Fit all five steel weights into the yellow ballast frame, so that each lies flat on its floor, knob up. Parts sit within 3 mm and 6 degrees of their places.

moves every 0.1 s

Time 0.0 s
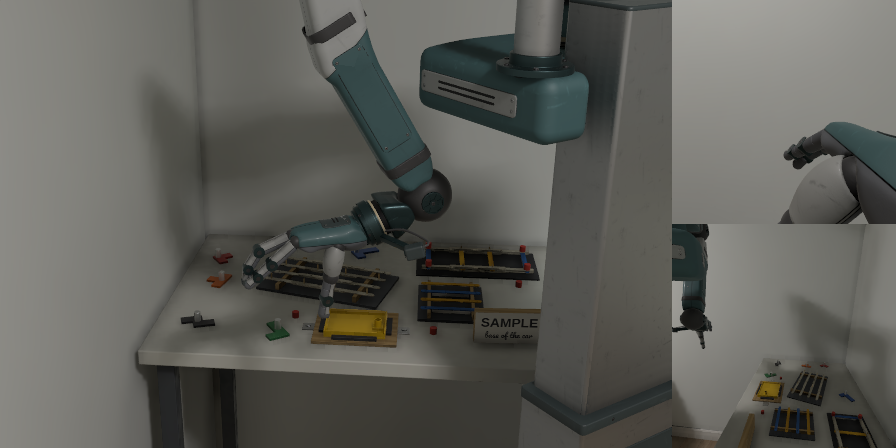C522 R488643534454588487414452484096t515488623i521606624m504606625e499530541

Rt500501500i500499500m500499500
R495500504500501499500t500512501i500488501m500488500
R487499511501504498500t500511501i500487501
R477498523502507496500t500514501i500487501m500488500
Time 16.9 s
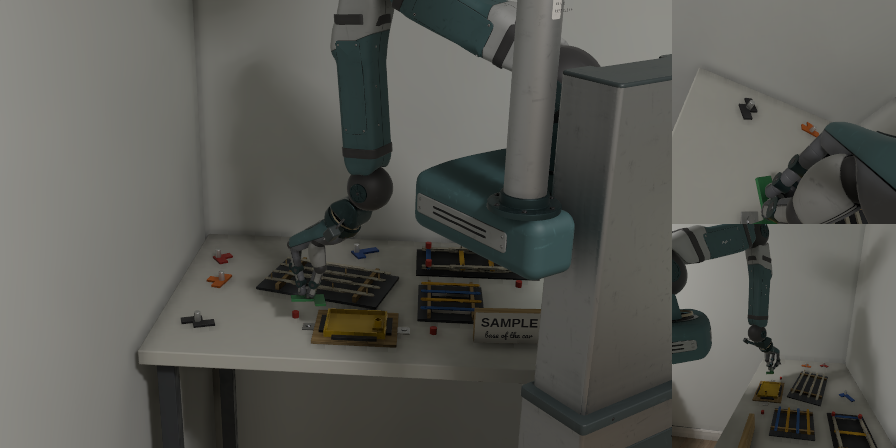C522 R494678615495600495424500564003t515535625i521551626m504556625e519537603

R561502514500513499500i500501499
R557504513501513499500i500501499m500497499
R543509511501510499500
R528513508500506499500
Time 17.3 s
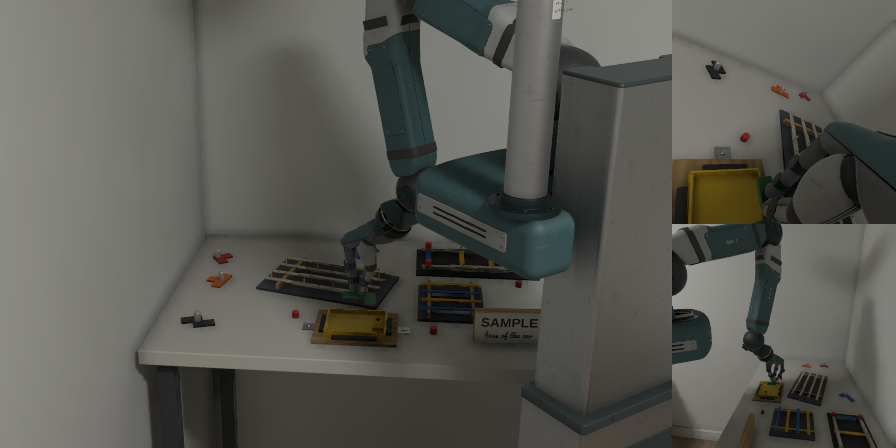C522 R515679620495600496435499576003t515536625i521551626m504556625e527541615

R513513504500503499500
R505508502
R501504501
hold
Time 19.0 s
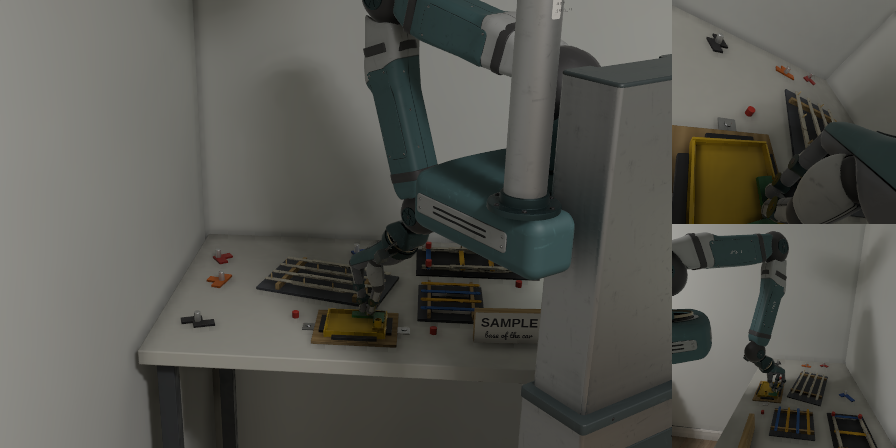C522 R518690622498600496436501577002t515536625i521551626m504556626e526551619

R500502500
hold
hold
Rt501505498m500498499
Rt500502500i500501501m500499500
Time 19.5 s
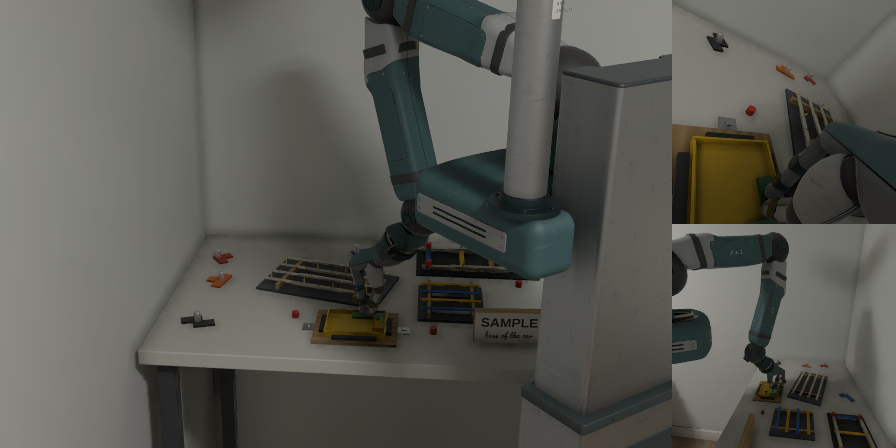C522 R518690622498600496436501577002t515536625i521550626m504556625e526552619

R500499500t500499500m500501500
R500496500t500497500i500503501m500504500
R500487501t500495500i500505501m500505500
R500477505501501501500t500493500i500513500m500507500
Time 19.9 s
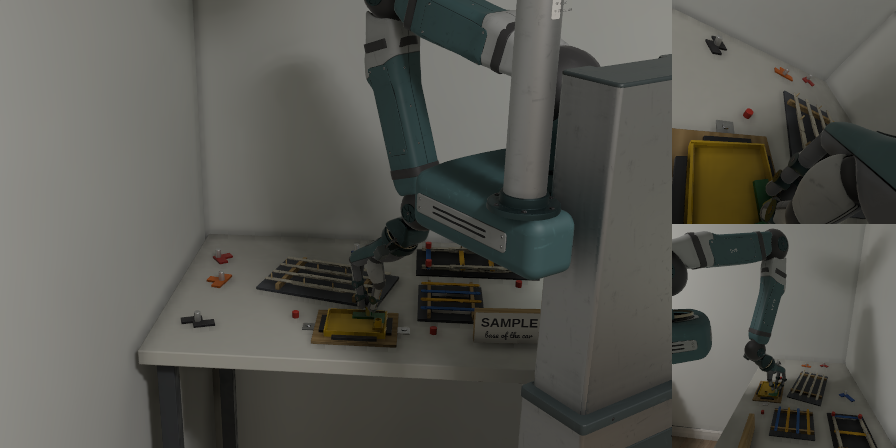C522 R518687622498600496436501577010t515532625i521554627m504560626e527549619

R501471520505504504500t500497500i500512500m500504500
R501473538510507508500t500500499
R502484551517508512500i500502499
R502495558522509514500t500502500i500498499m500499500
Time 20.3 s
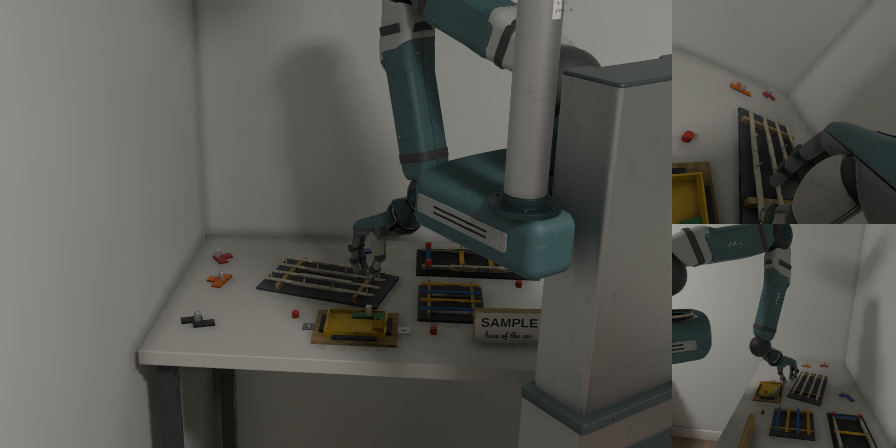C522 R518678638485598514444480581018t515531624i521564626m504563626e533544622

R503501560521509513500
R502501561516508509500
R501501563507507502500
R500500566496507496500
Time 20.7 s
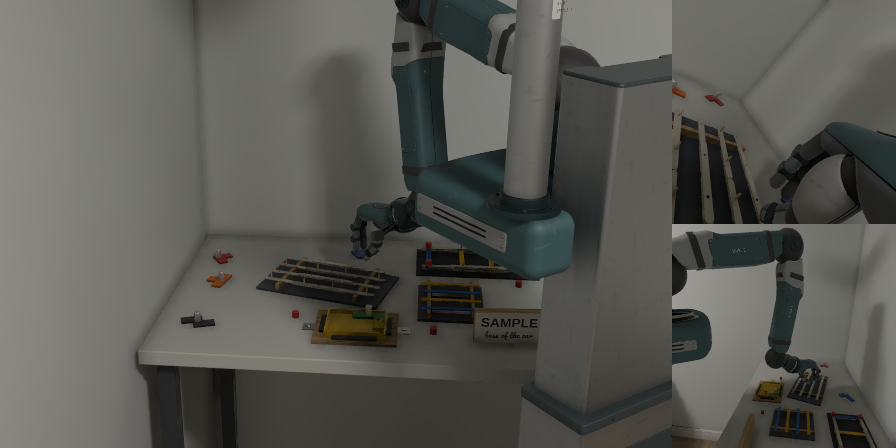C522 R517678664480593532456462581016t515531625i521563626m504562626e540553630

R499499567484506490500
R498499567476505486500
R498502566472504485500
R499507562472504486500
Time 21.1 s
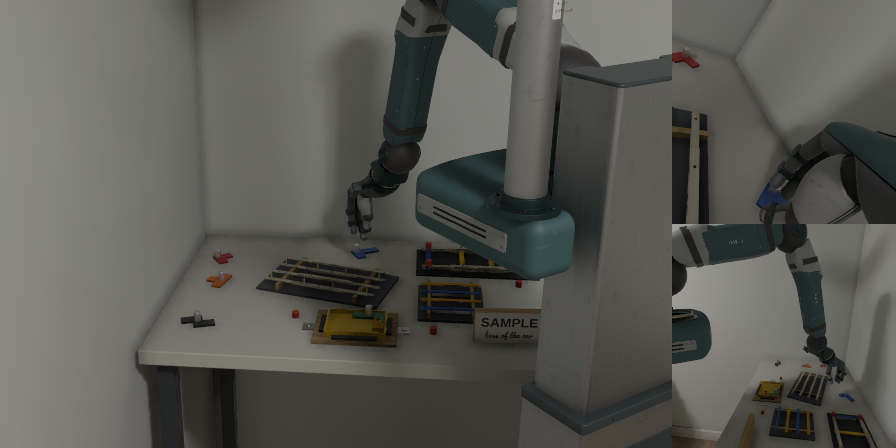C522 R516679690499600501458499591016t515531625i521563626m504562626e547546632

R501515544480502490500
R502520523491501495500
R502516507
R501507501500500500500
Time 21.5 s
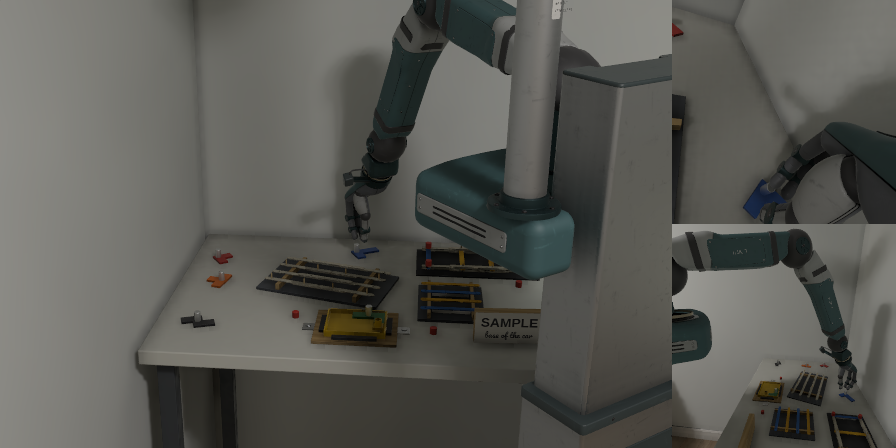C522 R517686698506599487460514591016t515532625i521563626m504562626e549556636

hold
hold
R497505505
R495510510
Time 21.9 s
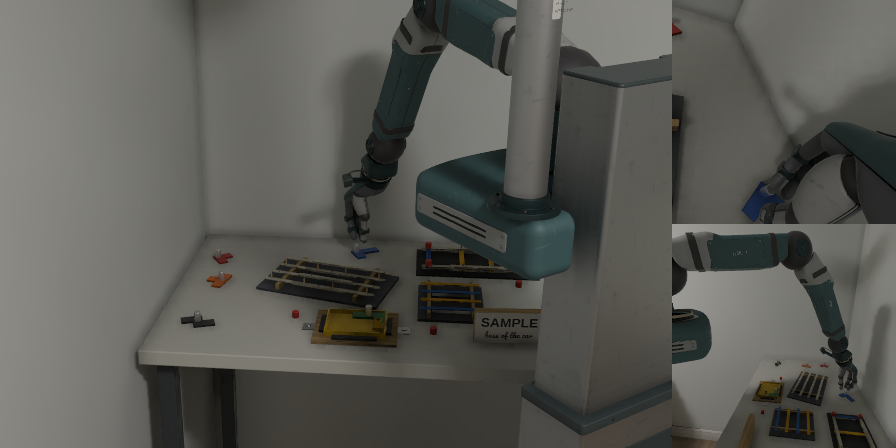C522 R516687700506599487460514590016t515532625i521563626m504562626e548557636

R495516510
R497516507
R498512503
R499506501t500505500i500494500m500494500
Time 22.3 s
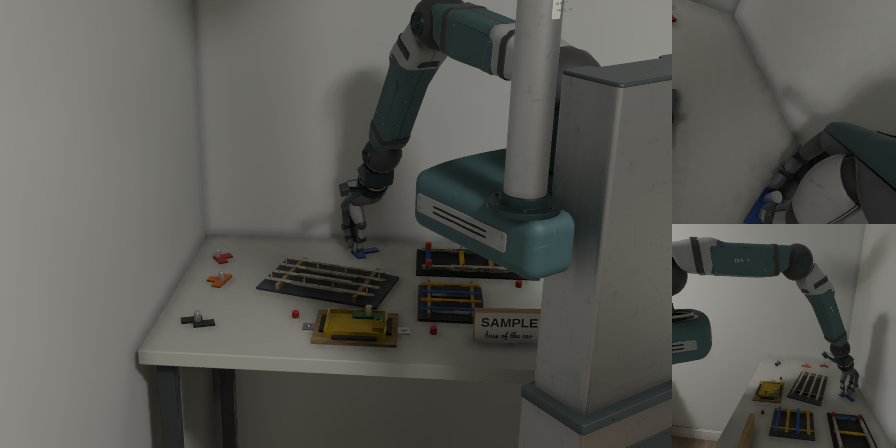C522 R515692702506599487460514590016t515532625i521563626m504562626e548565637

hold
Rt500506500i500493500m500494500
Rt500506500i500493500m500494500
Rt500500499i500498499m500494499
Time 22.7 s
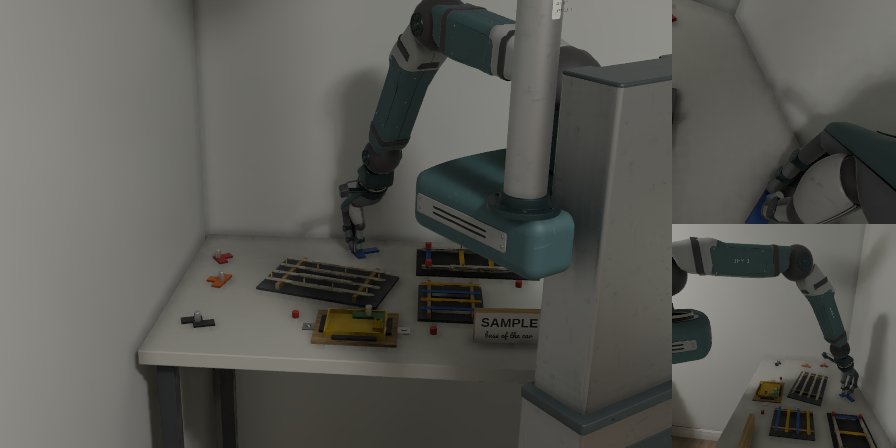C522 R514693702506599487460514590005t515536625i521556627m504555626e548565637

Rt501505498i500496498m500499499
R500499500t501507498i499496498
R500490500t501507498i499497499
R500479498
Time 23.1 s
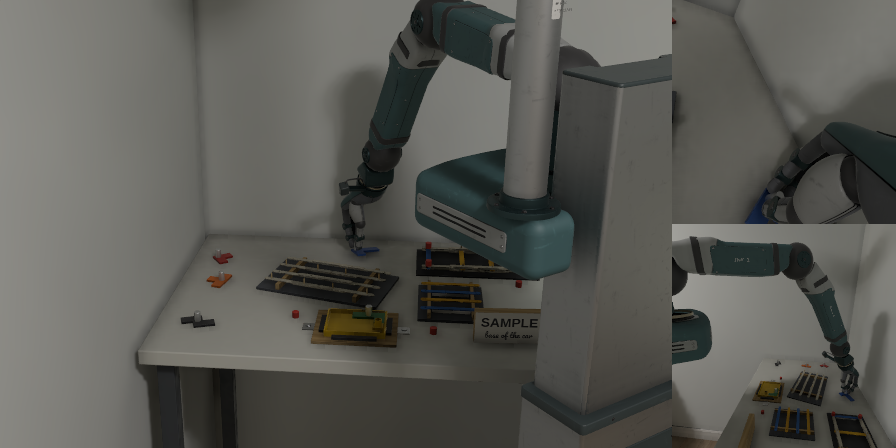C522 R514690702506599487460514590004t515537625i521556626m504556626e548564637

R496465491500497499500t500504499m501498499
R490458480501493498500
R481467465501488497500
R474483451501483496500
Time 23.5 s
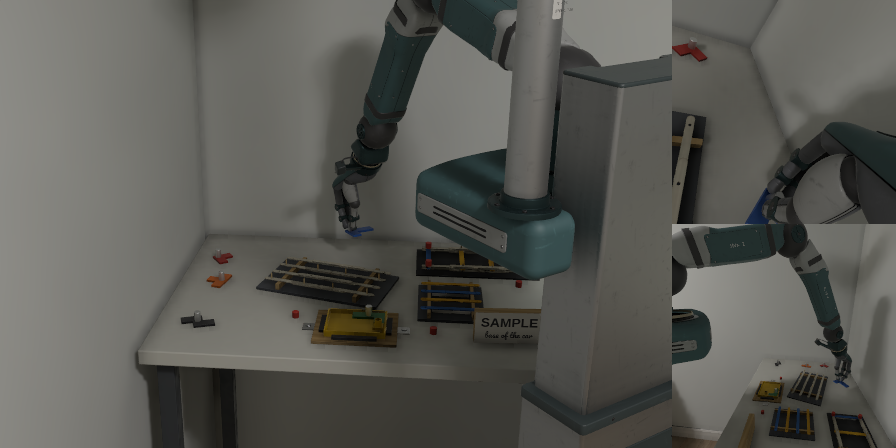C522 R510677692510599490449514585005t515536625i521556626m504556625e546549632

R471495445501481495500t501506498m500498499
R471499444502480495500
R471500443502479495500
R470500442502478496500
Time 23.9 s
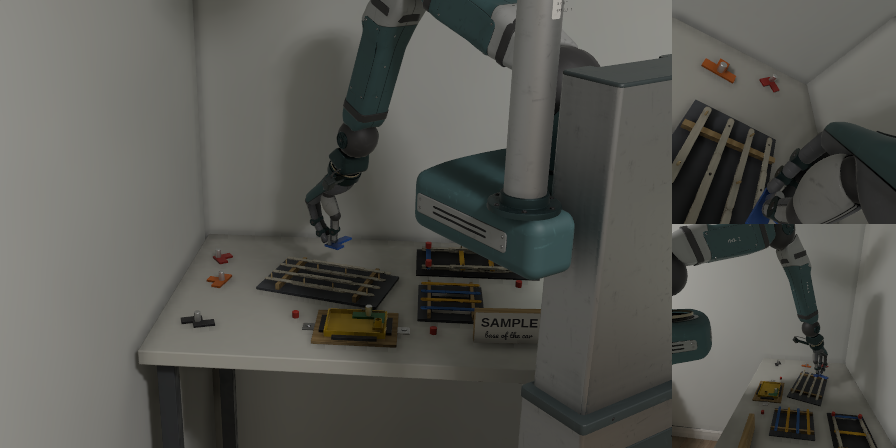C522 R499676670518598498428515568004t515537624i521556626m504556625e537541624

R470500442502478496500
R470500442503478496500
R470500441503477496500
R470500441503477496500
